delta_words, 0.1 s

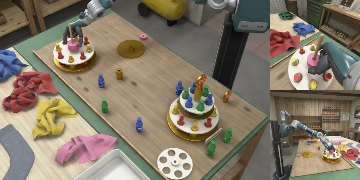R -324 1074 1314, -16 89 -42, -92 1 38, 48, tips 15 4 124, 15 90 126, 6 43 69, -10 42 60, -21 40 54. Base. Camera 1193, 0 74 67, 100 0 0

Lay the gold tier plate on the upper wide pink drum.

R up 1 away 1 open 1t500499500i500501500m500500504r500498504l501500502
